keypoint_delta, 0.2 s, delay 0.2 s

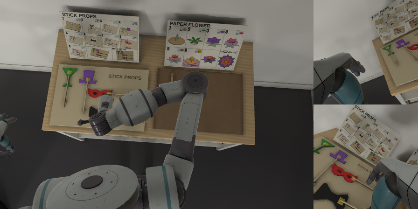R -237 1348 306, 0 100 0, 10 0 99, 45, tips 19 13 151, 22 102 152, 9 54 93. L -658 1233 157, 0 100 0, 13 0 -99, 119, tips 21 14 152, 30 -130 154, 6 -130 154. Base. Camera 1504, 1 97 24, 100 -1 0

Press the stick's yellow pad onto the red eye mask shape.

done
